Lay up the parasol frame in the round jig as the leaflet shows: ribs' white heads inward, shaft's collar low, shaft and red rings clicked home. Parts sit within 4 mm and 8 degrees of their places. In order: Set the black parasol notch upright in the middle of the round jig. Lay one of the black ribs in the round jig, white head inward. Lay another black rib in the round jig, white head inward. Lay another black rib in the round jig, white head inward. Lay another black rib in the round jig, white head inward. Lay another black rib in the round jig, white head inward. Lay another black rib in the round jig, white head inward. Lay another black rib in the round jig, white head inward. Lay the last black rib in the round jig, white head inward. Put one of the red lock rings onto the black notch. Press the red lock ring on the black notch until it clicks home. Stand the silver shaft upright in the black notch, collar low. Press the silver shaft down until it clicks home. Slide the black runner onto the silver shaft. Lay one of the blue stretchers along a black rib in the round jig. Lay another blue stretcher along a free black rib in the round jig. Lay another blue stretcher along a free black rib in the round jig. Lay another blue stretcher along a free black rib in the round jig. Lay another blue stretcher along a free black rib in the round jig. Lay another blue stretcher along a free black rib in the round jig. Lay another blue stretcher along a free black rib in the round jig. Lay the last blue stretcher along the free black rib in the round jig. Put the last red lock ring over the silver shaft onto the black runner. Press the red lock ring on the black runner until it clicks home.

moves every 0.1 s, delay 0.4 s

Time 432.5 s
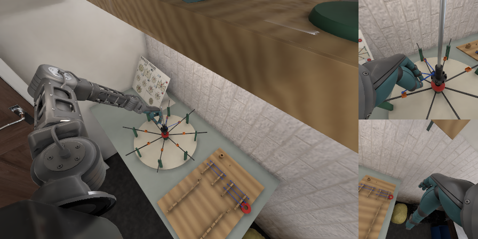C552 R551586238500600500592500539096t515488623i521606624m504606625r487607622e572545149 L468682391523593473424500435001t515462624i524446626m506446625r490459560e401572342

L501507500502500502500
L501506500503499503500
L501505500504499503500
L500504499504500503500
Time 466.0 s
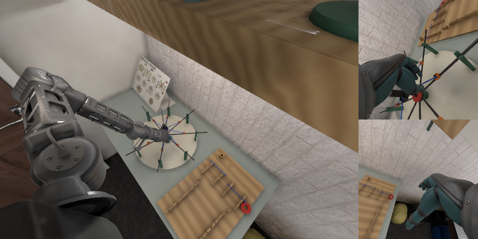C552 R551586238500600500592500539096t515488623i521606624m504606625r487607622e572545149 L479683358502594533400504496022t514472625i524434625m506435626r490460565e396569338

L556498477493486499500
L556501478494486498500
L556504479494487498500
L555507478494487498500
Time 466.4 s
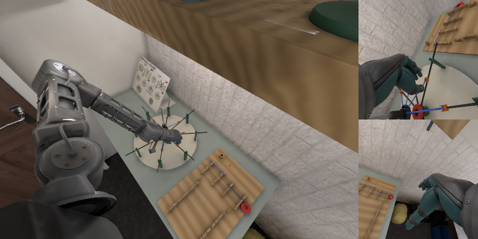C552 R551586238500600499592500539096t515488623i521606624m504606625r487607622e572545149 L498678349497597524402503479022t515472624i524434625m506435626r490460566e410573348

L554509478494487498500e562519508
L554513478495487497500
L553517479495487497500
L549523479495487497500
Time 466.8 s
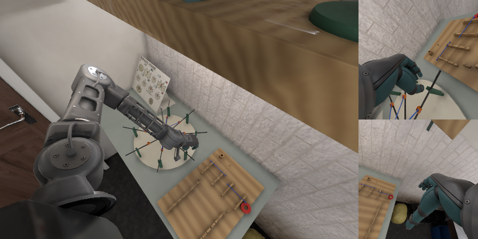C552 R551586238500600499592500539096t515488623i521606624m504606625r487607622e572545149 L520679339496599514408502461022t515472624i524434625m506435626r490460566e433582355

L546528481495488497500
L540532484496490497500
L531534487497493498500
L521529491499495498500e527518485
